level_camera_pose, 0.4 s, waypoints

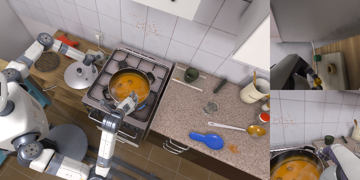R -18 900 392, -13 79 60, 84 -23 49, 96, tips 15 -12 123, 21 106 124, 4 106 125, -13 107 122, -28 104 102. L -265 1282 965, -25 75 62, -93 0 -36, 3, tips 15 -34 124, 15 -62 125, 7 -43 64, -9 -41 57, -21 -40 52. Base. Camera 1326, 4 89 45, 100 -5 0
R495725348487579560584477549096t500500500i500500500m500500500r500500500l500500500 L434820491475575562407500464003t500500500i500500500m500500500r500500500l500500500 B500500500

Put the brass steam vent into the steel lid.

R511727333492571570593481530096 L430816481480589541404490475000t502480492i504519493m500498498r499499499l500498499
